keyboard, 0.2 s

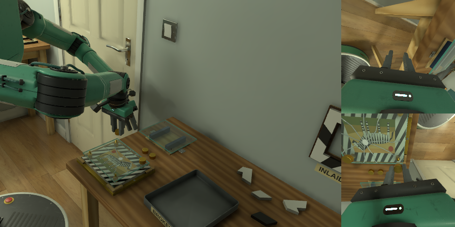R -139 633 950, 2 100 9, -85 -3 53, 24. L -104 755 1165, 41 86 -30, 69 -51 -51, 30. Base. Camera 1529, 5 49 87, 100 -10 0

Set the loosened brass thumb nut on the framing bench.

R> d12 r15 w8 i11 e16 x24
